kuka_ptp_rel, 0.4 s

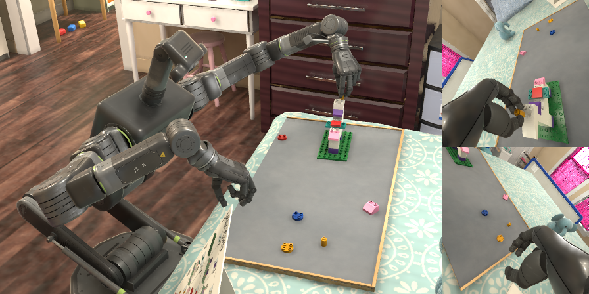R joints 141 62 -88 106 105 -73 4, 558 -231 193, 2 -1 -100, 74 68 1, 28, tips 15 25 124, 24 68 126, 6 68 125, -10 40 66, -21 39 60. L joints 136 77 -84 75 115 -88 -42, 554 482 183, 5 -2 -100, -70 71 -5, 7, tips 15 -35 124, 24 -56 125, 6 -56 124, -10 -41 57, -22 -41 51. Torso joints 48. Base. Camera 1181 -1218 1000, -48 73 -49, 85 52 -5

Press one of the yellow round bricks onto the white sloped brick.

R: PTP_REL {A1 -0.02, A2 -0.04, A3 -0.01, A4 -0.06, A5 0.00, A6 0.01, A7 -0.02}
R: GRIP(28.0)
L: PTP_REL {A1 -0.93, A2 0.30, A3 0.00, A4 0.18, A5 0.46, A6 1.00, A7 -0.43}
L: GRIP(0.0)
L: SET_thumb({thumb_x 0.8, thumb_y -1.2, thumb_z -0.8})
L: SET_ring({ring_x -0.1, ring_y -1.0, ring_z -1.0})
L: SET_little({little_x -0.5, little_y -1.3, little_z -0.6})
